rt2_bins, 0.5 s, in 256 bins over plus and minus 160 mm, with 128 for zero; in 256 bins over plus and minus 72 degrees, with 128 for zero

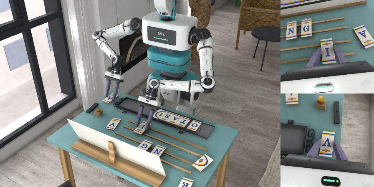R 375 -269 18, 42 -2 -91, -4 -100 0, 54. L 549 99 26, 56 0 -83, 0 -100 0, 54. Base. Camera 1782 928 1168, -71 -48 -52, -54 84 -4

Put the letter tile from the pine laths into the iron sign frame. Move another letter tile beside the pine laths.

0 142 157 164 128 128 128 165 114 156 158 128 128 128 165 128 128 128
